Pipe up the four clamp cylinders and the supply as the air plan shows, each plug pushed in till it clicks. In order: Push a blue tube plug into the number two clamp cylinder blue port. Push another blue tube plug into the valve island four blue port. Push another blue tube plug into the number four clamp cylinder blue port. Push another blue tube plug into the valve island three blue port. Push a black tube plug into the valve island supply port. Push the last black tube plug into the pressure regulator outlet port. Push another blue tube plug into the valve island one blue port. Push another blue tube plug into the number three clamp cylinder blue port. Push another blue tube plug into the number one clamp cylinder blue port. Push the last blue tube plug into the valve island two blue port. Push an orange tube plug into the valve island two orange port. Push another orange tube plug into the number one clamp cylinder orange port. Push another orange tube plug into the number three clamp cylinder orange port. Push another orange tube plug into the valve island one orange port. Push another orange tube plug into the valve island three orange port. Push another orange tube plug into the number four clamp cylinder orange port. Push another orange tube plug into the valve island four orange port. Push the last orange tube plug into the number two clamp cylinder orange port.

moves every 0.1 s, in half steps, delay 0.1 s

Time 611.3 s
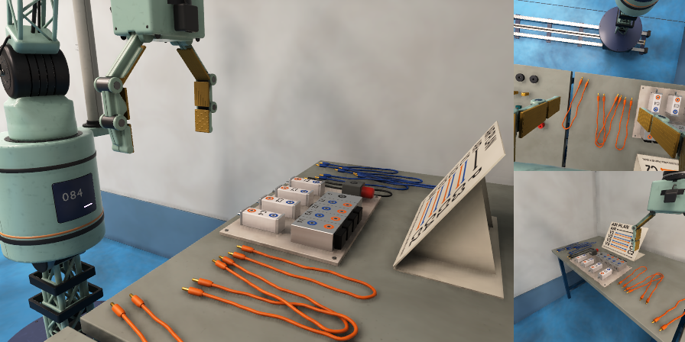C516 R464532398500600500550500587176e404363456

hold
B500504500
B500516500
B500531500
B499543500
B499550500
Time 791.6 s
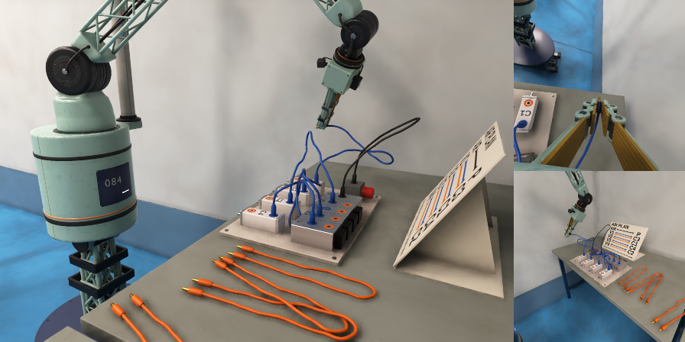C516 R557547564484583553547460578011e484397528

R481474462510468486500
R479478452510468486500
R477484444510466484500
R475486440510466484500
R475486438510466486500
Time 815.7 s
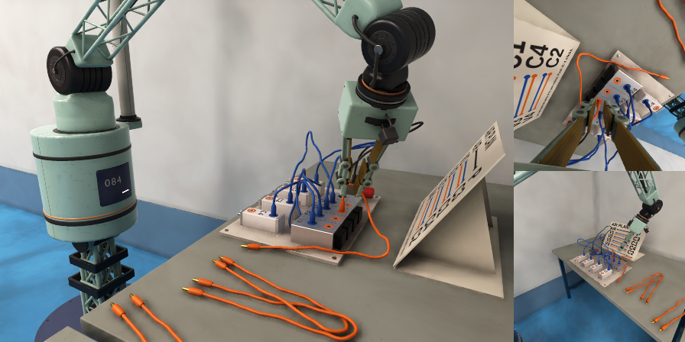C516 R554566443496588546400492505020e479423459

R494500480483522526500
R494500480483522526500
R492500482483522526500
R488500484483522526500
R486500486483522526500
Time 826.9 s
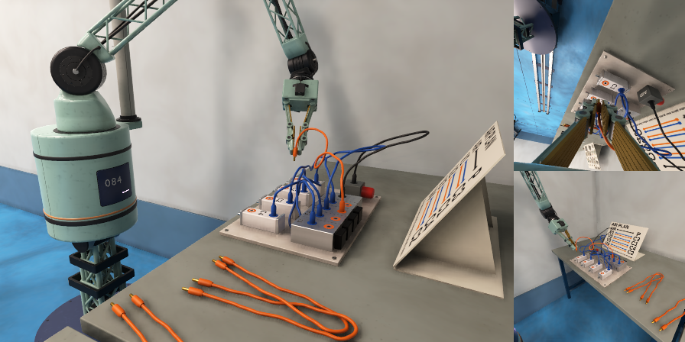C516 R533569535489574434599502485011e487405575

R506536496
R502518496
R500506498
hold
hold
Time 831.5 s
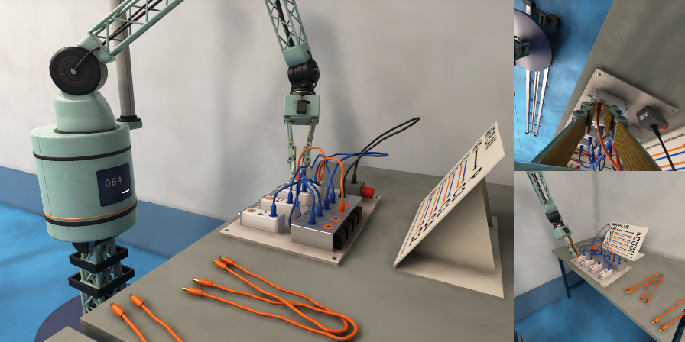C516 R534579536493586449599500486020e487402567

R505412530
R500400520502498502500
R496402500504496504500
R487420460510494506500
R477440426516490506500
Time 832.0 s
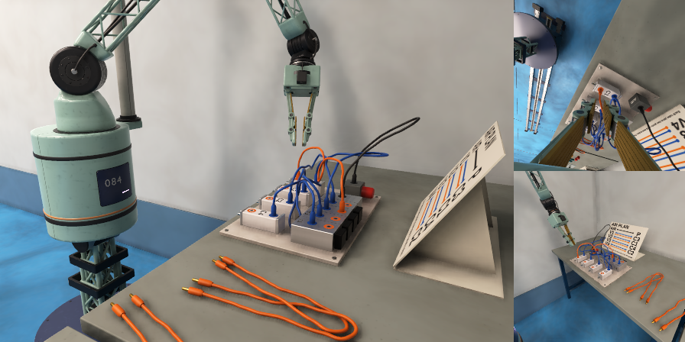C516 R535557539494587451599501489020e474389566

R470460405520486508500
R468472401522484508500
R470486399522484508500
R470494395520486508500
R470498395520486508500
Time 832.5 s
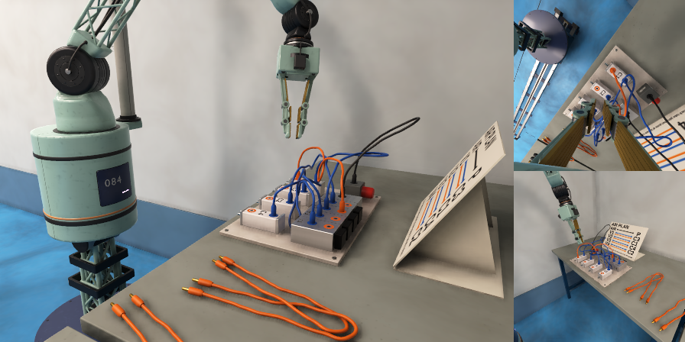C516 R527548514494595469600508504020e461375542

R470498397520484508500
R470496399520484508500
R472498399520484508500
R472498397520484506500
R470498397520484506500
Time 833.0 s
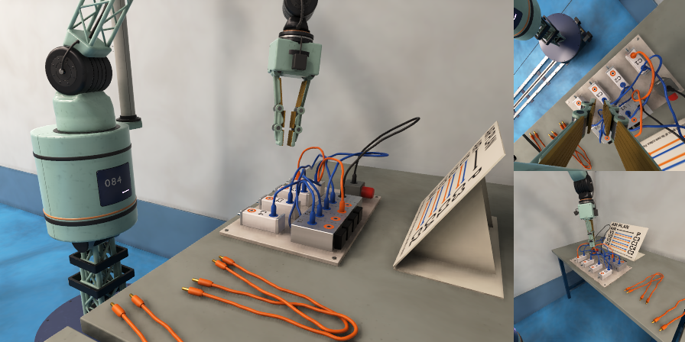C516 R518548483491599490597511522020e454373513

R470498397520482508500
R470500397520482508516
R472502397518484508500
R472502397518484508500
R472502397518484508500
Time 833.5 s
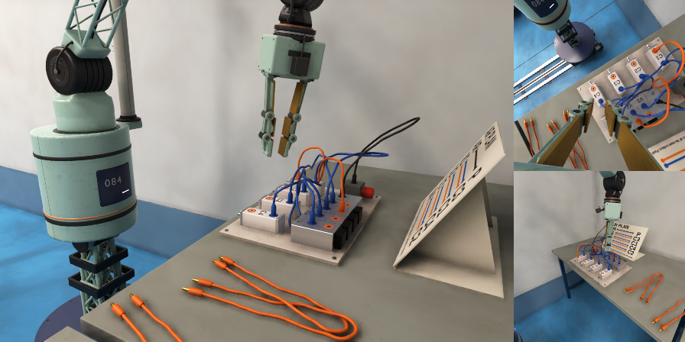C516 R511547457486599507592511538035e452377493

R470504397520484508500
R472506399520482508500
R474516398518482508500
R474532402516484508500
R474548408516486508500
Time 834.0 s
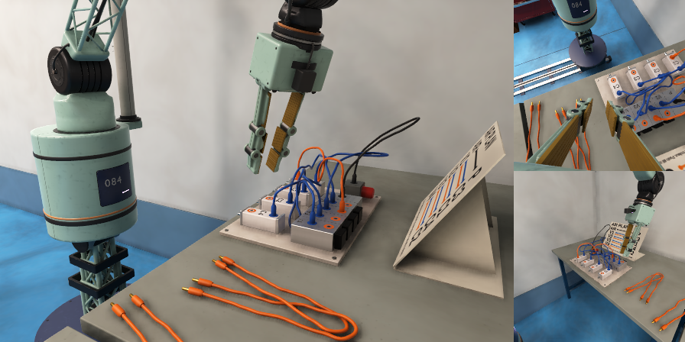C516 R504549429478595524584506554036e453390468

R476562412516486508500
R476568414514486508500
R478574420512486506500
R483578432512488504500
R489584454506492504500
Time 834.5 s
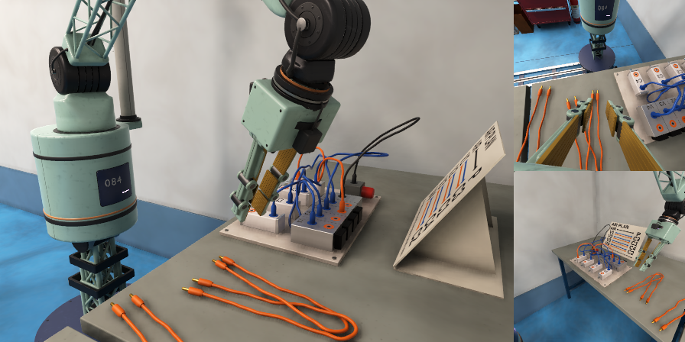C516 R498566406469588536576500565036e459415444

R493584474502494502500
R498570492
R500552498
R500528502494500500500
R500512502
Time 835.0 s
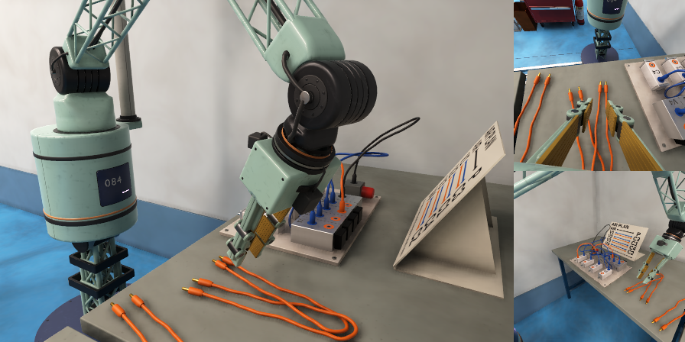C516 R496584401467586539574499567036e464433433

R500502502
hold
hold
hold
hold
R502518500500502500480
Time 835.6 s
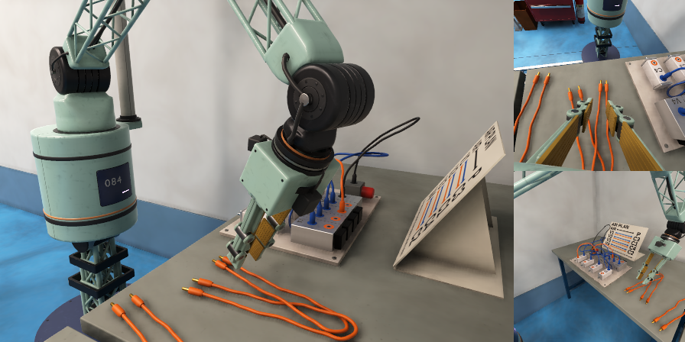C516 R496585401467587537574500567036e464432434

R502534500500504500500
R500542500
R498536500
R500530500
R500524500
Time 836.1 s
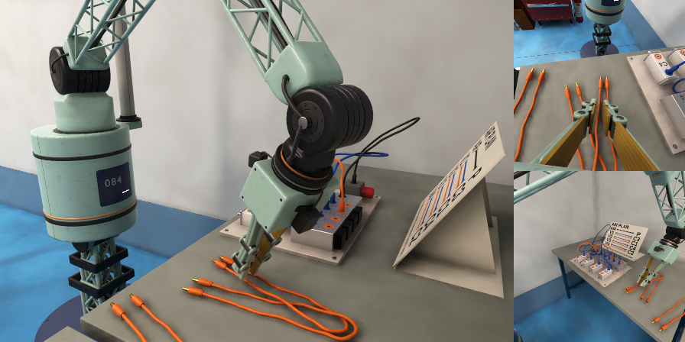C516 R496592401467587538575500566016e466438432

R500512500
R500506500
R500502500
R500502500500500500484
hold
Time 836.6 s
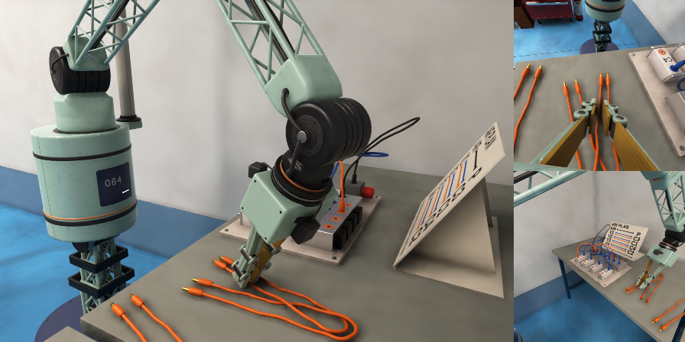C516 R496596401467587538575500566016e466440431

hold
hold
hold
hold
R500488498506500504500
